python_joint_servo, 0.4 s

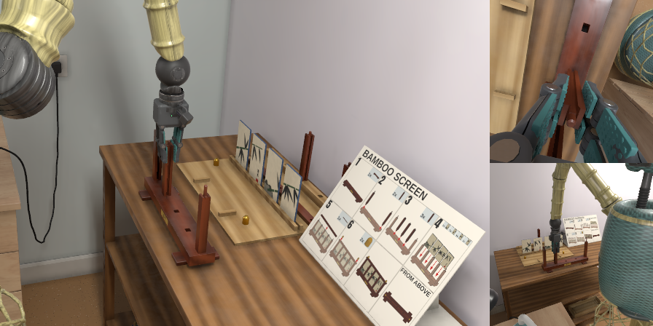R joints 140 5 -18 130 37 -13 91, 529 -376 165, 0 0 -100, -58 81 0, 19. Torso joints 736. Base. Camera -861 -829 849, 89 16 -43, 22 -97 10
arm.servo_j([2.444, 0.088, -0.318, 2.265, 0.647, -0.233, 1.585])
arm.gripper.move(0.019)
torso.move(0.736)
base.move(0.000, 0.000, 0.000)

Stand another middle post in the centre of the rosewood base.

arm.servo_j([2.443, 0.089, -0.318, 2.265, 0.647, -0.233, 1.584])
arm.gripper.move(0.034)
